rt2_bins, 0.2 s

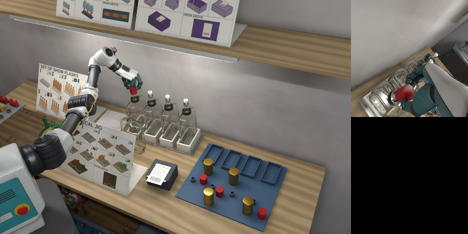R 436 -692 307, 0 0 -100, -61 -79 0, 35, tips 14 21 124, 24 72 125, 6 71 125, -10 43 56, -22 42 51. Base. Camera -962 -173 1328, 67 -36 -65, -53 -85 -8

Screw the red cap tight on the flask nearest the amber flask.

0 128 128 128 129 128 155 134 128 126 128 128 129 128 128 129 128 128 127 133 127 128 130 128 128 128
